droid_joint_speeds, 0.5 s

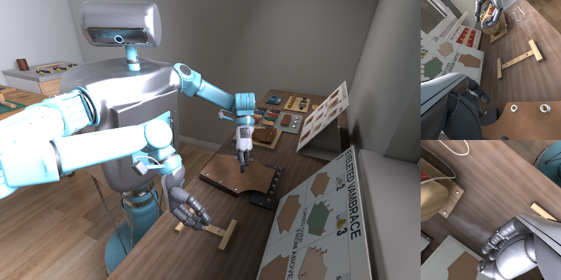R joints 114 52 -105 131 60 -76 -96, 528 -215 162, 94 0 -34, -34 0 -94, 12, tips 15 34 124, 21 60 125, 4 61 125. L joints 60 40 -46 122 63 -80 8, 466 106 103, 1 0 -100, -57 82 0, 41, tips 15 -8 117, 15 -85 118, 6 -44 74. Torso joints 231. Base. Camera 731 -503 569, -47 73 -49, 84 55 1

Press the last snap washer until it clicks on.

[0.00, 0.00, 0.00, 0.00, 0.00, 0.00, 0.00, 0.88, 0.000, 0.000, 0.000, 0.000, 0.000, 0.000, 0.000, 0.000, 0.000, -0.19, 0.70, 0.47, 0.12, 0.65, 0.12, -0.40, 0.57, 0.000, 0.000, 0.000, 0.000, 0.000, 0.000, 0.000, 0.000, 0.000, 0.000, 0.000, 0.000, 0.000]
